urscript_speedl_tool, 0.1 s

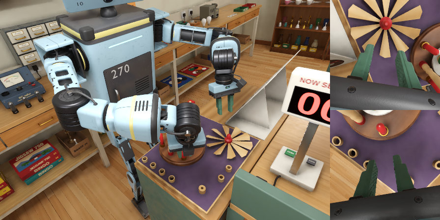R 15 531 479, -5 95 31, 99 1 13, 26. L 194 500 665, 5 98 -17, -95 0 -30, 36. Base. Camera 665, -6 58 81, 99 10 0

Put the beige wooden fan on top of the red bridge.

speedl(in_tool([-0.094, -0.009, -0.001, 0.00, 0.00, 0.00]), a=5) # right
rq_move(194) # right
speedl(in_tool([0.072, -0.006, 0.182, 0.00, 0.00, 0.00]), a=5) # left
rq_move(172) # left
set_base([0.000, 0.000, 0.00])
